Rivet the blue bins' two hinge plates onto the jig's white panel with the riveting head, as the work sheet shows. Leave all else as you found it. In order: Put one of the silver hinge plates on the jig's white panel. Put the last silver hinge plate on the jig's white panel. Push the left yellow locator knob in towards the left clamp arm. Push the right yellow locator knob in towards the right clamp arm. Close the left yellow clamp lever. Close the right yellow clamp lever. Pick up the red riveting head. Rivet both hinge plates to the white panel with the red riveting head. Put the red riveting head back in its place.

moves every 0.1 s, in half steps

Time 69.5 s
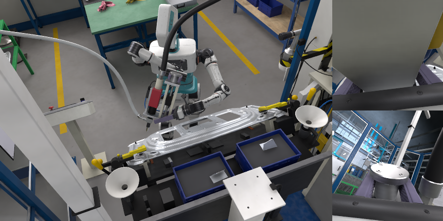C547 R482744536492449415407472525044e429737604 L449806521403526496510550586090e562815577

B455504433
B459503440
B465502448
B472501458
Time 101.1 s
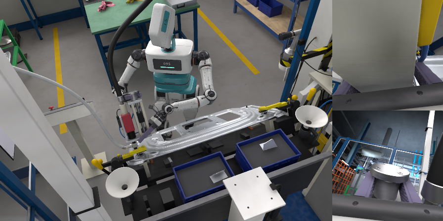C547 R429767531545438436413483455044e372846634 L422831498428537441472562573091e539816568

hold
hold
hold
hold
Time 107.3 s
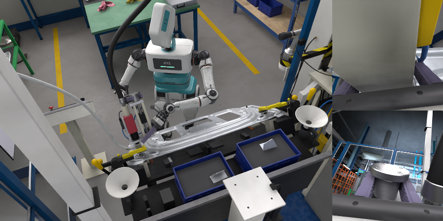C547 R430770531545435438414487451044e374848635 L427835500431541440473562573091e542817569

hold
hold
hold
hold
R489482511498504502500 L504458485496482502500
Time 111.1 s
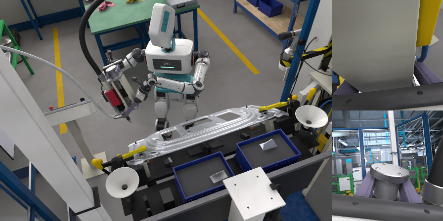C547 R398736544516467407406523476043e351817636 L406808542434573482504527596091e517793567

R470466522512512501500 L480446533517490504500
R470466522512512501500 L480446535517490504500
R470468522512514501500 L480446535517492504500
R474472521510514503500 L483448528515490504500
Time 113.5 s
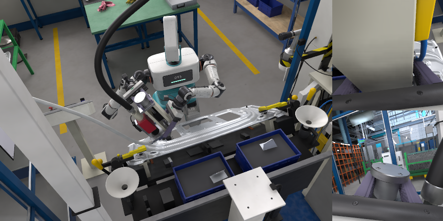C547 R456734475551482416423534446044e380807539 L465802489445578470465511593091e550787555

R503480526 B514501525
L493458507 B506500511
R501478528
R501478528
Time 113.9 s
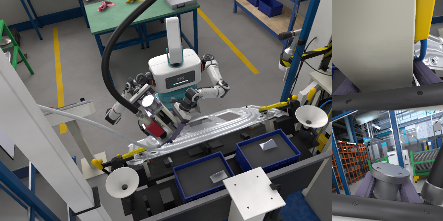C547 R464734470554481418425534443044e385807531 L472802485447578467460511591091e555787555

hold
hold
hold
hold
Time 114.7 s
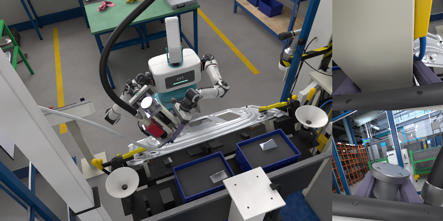C547 R463737469554482418427538444044e384810532 L474804486447579470463510592090e555787555

hold
R509470523
hold
hold
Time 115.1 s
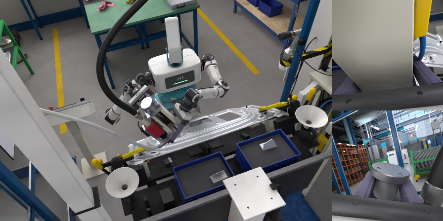C547 R462736469554481418427538443044e384810532 L473804486447579470463510592090e554787555

L495470507
hold
hold
hold
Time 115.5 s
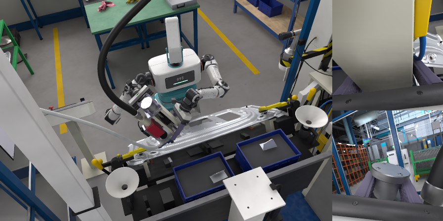C547 R462736469554481418427538443044e384810532 L473804485447579470463511592090e555787555

hold
hold
hold
R510468521493500511500 L495472507
R510464521492500515500 L495474507
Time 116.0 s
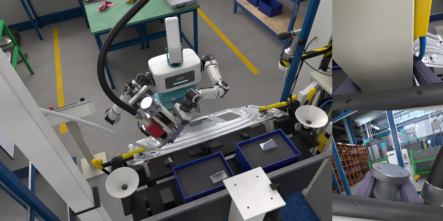C547 R463736469554482418427537443044e384809532 L473804485446579470463510592090e555787555

R508460521490500515500 L497476506
R506458521490502515500 L494492505496494500532
L495494507
hold
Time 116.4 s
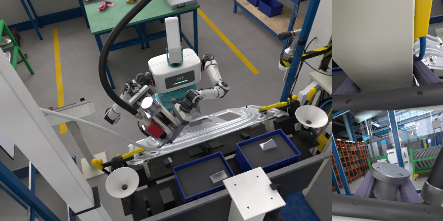C547 R463737469555484418425535443044e384808532 L472804485445578469463510592090e555788555

R502454522
L499488508
R505450524
R505444526485496510500
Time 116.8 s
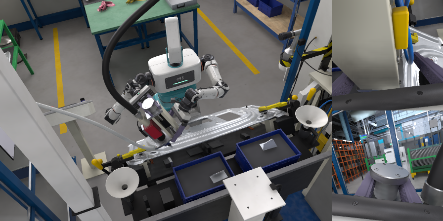C547 R463737469553484417424535445043e384808531 L472803485446577467461512591123e555788555

hold
L505494511
L510484515
L518472518
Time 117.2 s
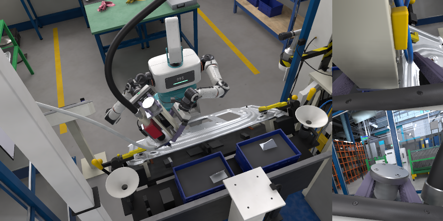C547 R463736470553484417424535445043e385808531 L473803485447578467461512591123e555787555

L527460523
L531452527
L534446530
L536444530
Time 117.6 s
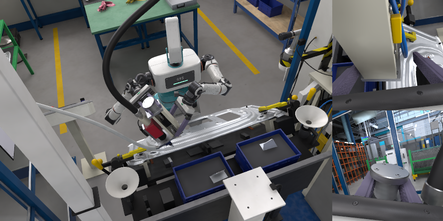C547 R464736470553483417425536445043e385808531 L478794489447578467461511591122e559784556

L533448528
L529458525498500500500
L523466522
R504456518 L518472520
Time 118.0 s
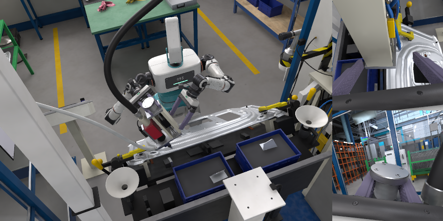C547 R463736469552483417424534445043e384808531 L484786493447578467460512591122e563780557

R502456504 L518482520500496500500
R501456488494496515500 L520490520500494500500
R501458472494496517500 L520494520498494500500
R499458460494498517500 L523496522498492500500
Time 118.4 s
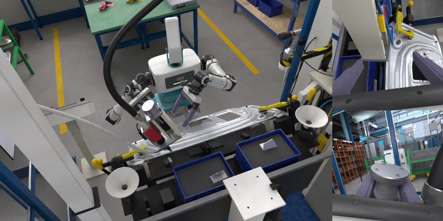C547 R463736463552484416423533445043e386808530 L488784495448578465457512590122e566780558

R498458450494498519500 L527494525500490500500
R498454446494498521500 L531494529500490500500
R494454444495498523500 L532494531500490500500
R492456445495498523500 L534494532500488500500
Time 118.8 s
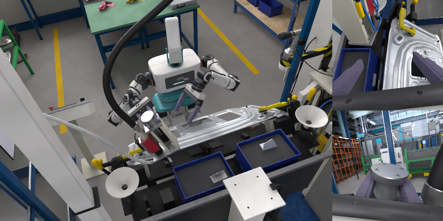C547 R462738445551486415420530447043e390807527 L494784499451578461450512586122e572781560

R488456447495500523500 L538494534500486500500e536502516
R486456449495500523500 L540494536500486502500e538500518
R484454449493498523500 L541492538498486500500
R482454452493498523500 L541492538498486500500
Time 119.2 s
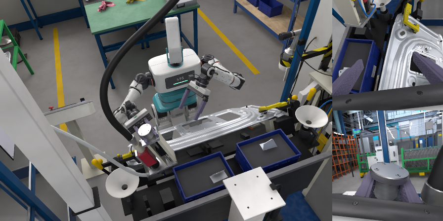C547 R460741427550488414418526449043e395806524 L502784504455577455441512580122e580782564

R477454456493498523500 L538494536500488500500
R474452465493498525500 L538494536500488500500
R471452471491498527500 L536492536500488500500
R473452475491496527500 L532492535500488500500
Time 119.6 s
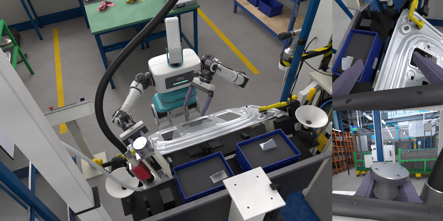C547 R454745412549489413416520450044e399803522 L510783509460578451433511573122e587783568

R484456480493496527500 L530492531500490500500
R496460486495496525500 L527494529500490500500
R513464492495496523500 L523494528500492500500
R522464498494494521500 L521492526498494500500
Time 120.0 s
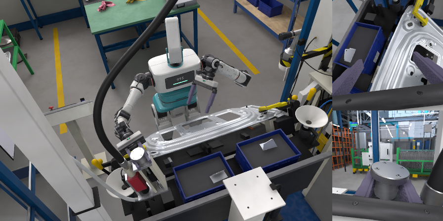C547 R452751401548490413414514451044e404801520 L516783513464578449428511568122e590783570

R523460503496494521500 L517494522498496500500
R517454508496494519500 L514494520500496500500
R510444519 L510494517
hold
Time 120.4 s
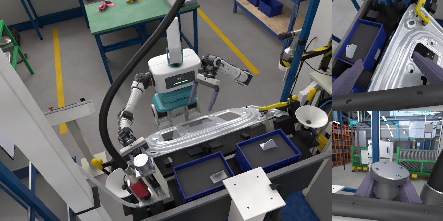C547 R455755397549490413414512450044e408801519 L519783515465578448426511566122e592783572

L502494514498500500500
hold
L501494512
hold
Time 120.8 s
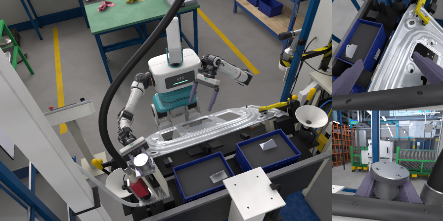C547 R455755397549491413414512450044e408801519 L519783515465578448426511566122e592783572

hold
L500494514
L500494516
hold
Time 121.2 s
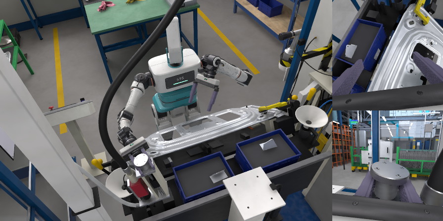C547 R455755397549491413414512450044e408801519 L518783515465578448426511566122e592783572

hold
R513450525498490516500
R520462520500488516500
R524474519502486516500
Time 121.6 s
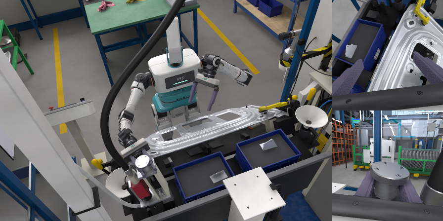C547 R457757396551492415415512448044e409801518 L518783515465578448426511566122e592783572

R522478520
R517484522500492516500
R515484524
R515486524498492516500
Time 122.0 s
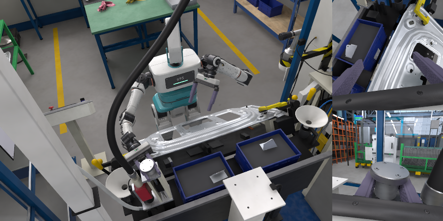C547 R461766397553494415416510447043e409805519 L518783516465578448426511566122e592783572

R517488524
R517486522498492514500
R516492520498494516500
R518500516500494516500
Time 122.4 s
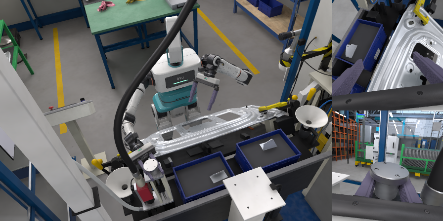C547 R464768399553494416416505446043e409808519 L519783516465578447426511566122e592783572

R517508512500494516500e494488499
R517516510500494516500
R517524508502494516500
R519534504504494516500
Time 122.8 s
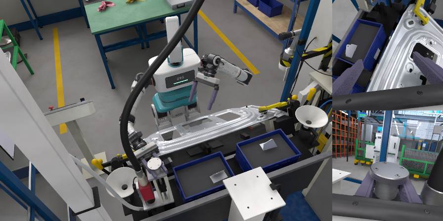C547 R468770401554494416416500446043e408809520 L519783517465577447426511566122e592783572

R520546500504494516500
R520556498
R517564494505496511500
R515570490505498507500
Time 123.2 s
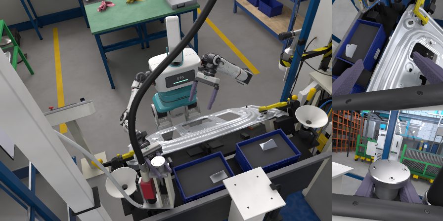C547 R473773403555495417417492445044e409810520 L519782518465577447426511566122e592783572

R515570488506498503500
R508568485
hold
hold
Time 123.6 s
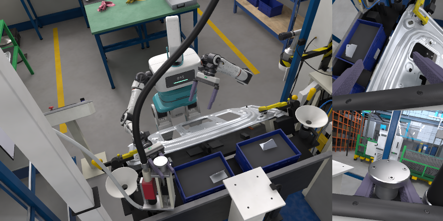C547 R475774404555495417417490446044e410812520 L519782518465577447426511566122e592783572

L497502492
hold
hold
hold
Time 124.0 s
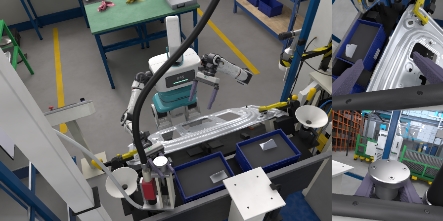C547 R474774403555495417417490446044e410812520 L519782518465577447426511566122e592783572

hold
hold
R496560482
R494548485510496497500
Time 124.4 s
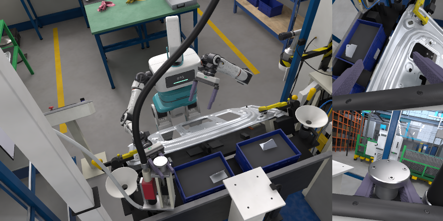C547 R474774403555495417417490446044e410812520 L519782518465577447426511566122e592783572

R492536487509496495500
R493524489507496495500
R493512491506496495500
R493504493507496495500
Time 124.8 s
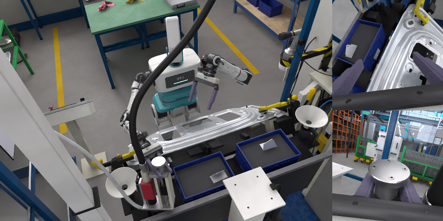C547 R472773403555494417417492446044e409812520 L518782517465577447426511566122e592783572

R491498495
R490490497508496497500
R487482495
R486476498508496499500
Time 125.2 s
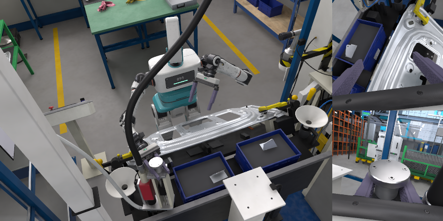C547 R470771401556494417417496444044e409810520 L518783516465578447426511566122e592783572

R488472501508496501500
R488466503508498501500
R489460505508498503500
R489452507508498503500
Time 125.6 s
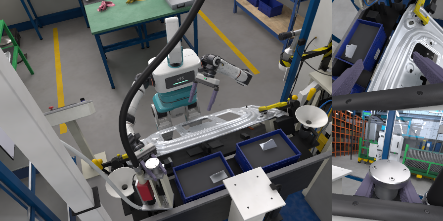C547 R466770400557495418418499443043e409808519 L518783516465578448426511566122e592783572

R489446509
R491440513507498505500
R490434515505498507500
R488428515503498510500
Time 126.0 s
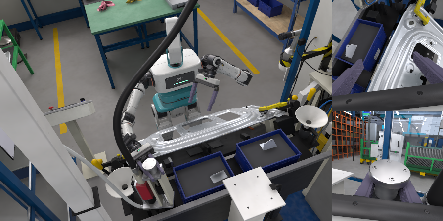C547 R464768398559496419419506441043e409806519 L518783515465578448426511566122e592783572

R486422516499496512500
R484418518497496512500
R484418520495494513500
R486418520495494511500
